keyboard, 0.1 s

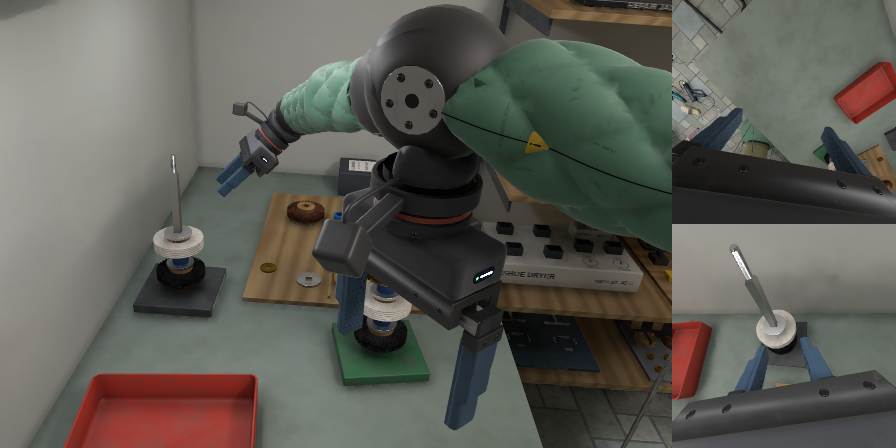R -196 528 1119, -69 70 -15, -22 0 98, 46. L 67 301 349, 0 100 0, -61 0 79, 110. Base. Camera 777, 3 48 88, 100 -6 0

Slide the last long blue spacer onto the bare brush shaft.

R> d14 r10 w17 e1
